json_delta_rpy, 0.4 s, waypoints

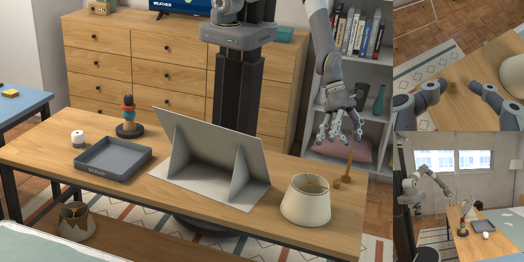R 350 743 180, 28 55 -79, 92 -38 6, 34, tips 0 -30 176, 30 125 157, 0 27 178, -30 125 156. Base. Camera 1821 1106 940, -72 -51 -47, -59 81 3

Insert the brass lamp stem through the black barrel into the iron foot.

{"arm": {"position": {"x": -3.5, "y": 8.3, "z": -0.5}, "rotation": {"roll": 0.2, "pitch": 0.0, "yaw": 0.0}, "thumb": {"thumb_x": 0.0, "thumb_y": 0.1, "thumb_z": 0.1}, "index": {"index_x": 0.0, "index_y": -0.4, "index_z": 0.3}, "middle": {"middle_x": 0.0, "middle_y": 0.3, "middle_z": 0.6}, "ring": {"ring_x": 0.0, "ring_y": -0.6, "ring_z": 0.5}}, "base": {"forward": 0.1, "left": 0.0, "turn_left": 0.0}}
